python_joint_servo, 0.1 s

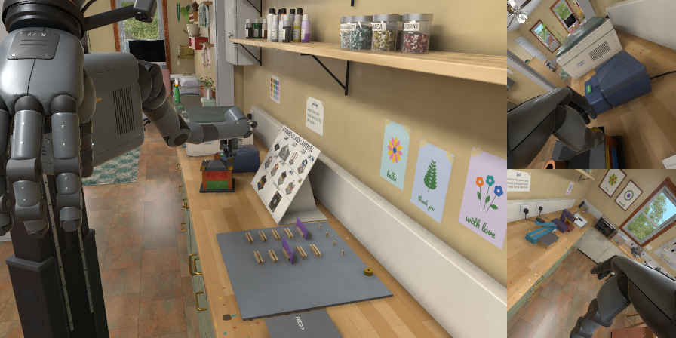R joints 61 114 -43 97 -100 91 -117, 479 -499 530, -1 0 -100, 50 -87 -1, 96, tips 17 -13 122, 29 106 123, 6 107 125, -18 107 121. L joints -11 42 52 55 -3 -75 78, 67 858 126, 0 1 -100, 71 -71 -1, 26, tips 20 -26 123, 25 -68 124, 6 -68 125, -13 -40 66. Torso joints 848. Base. Camera 741 -761 660, -31 89 -32, 94 33 0
right.servo_j([1.067, 1.987, -0.748, 1.699, -1.748, 1.585, -2.046])
right.gripper.move(0.096)
right.move_thumb(0.017, -0.013, 0.122)
right.move_index(0.029, 0.106, 0.123)
right.move_middle(0.006, 0.107, 0.125)
right.move_ring(-0.018, 0.107, 0.121)
left.servo_j([-0.193, 0.739, 0.913, 0.956, -0.049, -1.302, 1.364])
left.gripper.move(0.026)
left.move_thumb(0.020, -0.026, 0.123)
left.move_index(0.025, -0.068, 0.124)
left.move_middle(0.006, -0.068, 0.125)
left.move_ring(-0.013, -0.040, 0.066)
torso.move(0.848)
base.move(0.000, 0.000, 0.000)

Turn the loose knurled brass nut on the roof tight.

right.servo_j([1.068, 1.989, -0.746, 1.703, -1.747, 1.588, -2.043])
left.servo_j([-0.226, 0.710, 0.936, 0.997, -0.043, -1.308, 1.347])
left.gripper.move(0.030)
left.move_thumb(0.016, -0.022, 0.124)
left.move_index(0.025, -0.069, 0.124)
